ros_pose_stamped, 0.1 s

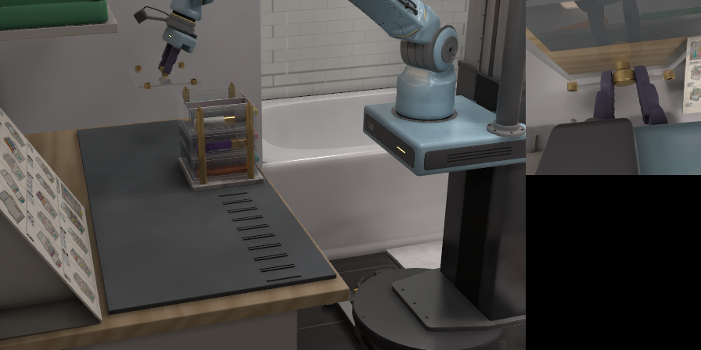R 714 -43 212, 45 8 -89, -16 99 1, 22. Base. Camera 968 1672 665, -25 -89 -39, -96 28 -1
pose: {position: {x: 0.7144, y: -0.0431, z: 0.2118}, orientation: {x: -0.077, y: 0.969, z: 0.022, w: 0.233}}
gripper: {position: 0.0225}
base: {forward: 0.0000, left: 0.0000, turn_left: 0.000}

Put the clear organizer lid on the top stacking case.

pose: {position: {x: 0.6863, y: -0.0044, z: 0.2371}, orientation: {x: -0.077, y: 0.970, z: 0.022, w: 0.231}}
gripper: {position: 0.0000}
base: {forward: 0.0000, left: 0.0002, turn_left: 0.000}
